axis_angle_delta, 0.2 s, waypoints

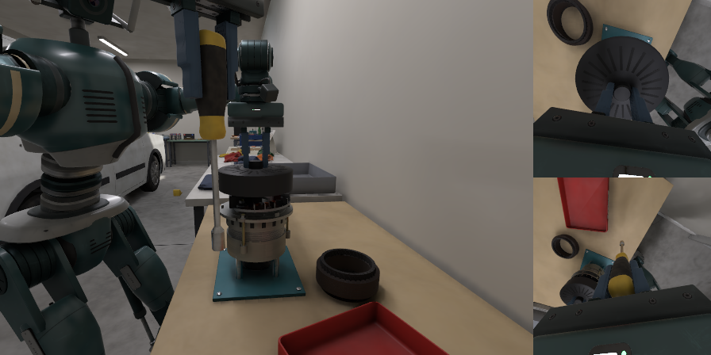R 471 -261 366, 0 2 -100, -52 -85 -2, 29. L 438 13 252, 0 1 -100, -94 -34 0, 29. Base. Camera 595 -518 327, -24 95 -19, 97 24 0

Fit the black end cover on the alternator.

right position: 0.0 0.0 0.0; gripper: 0.0
left position: 0.1 -0.1 0.0; rotation: -0.89 -0.42 -0.17 0.1; gripper: 0.0
base: 0.0 0.0 0.0
